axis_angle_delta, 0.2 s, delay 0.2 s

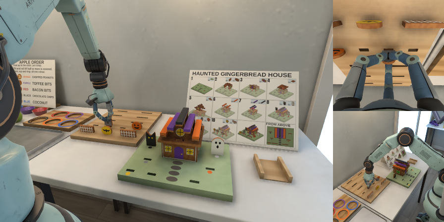R 532 188 62, 9 0 -100, 48 87 4, 8, tips 0 -12 146, 10 4 145, -11 7 147. Base. Camera -130 -293 373, 90 27 -34, 28 -96 -2

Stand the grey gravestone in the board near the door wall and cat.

position: -2.0 -2.8 4.9; gripper: 0.0; thumb: 0.0 0.4 -0.2; index: -0.6 0.0 -0.2; middle: 0.8 -0.6 -0.5
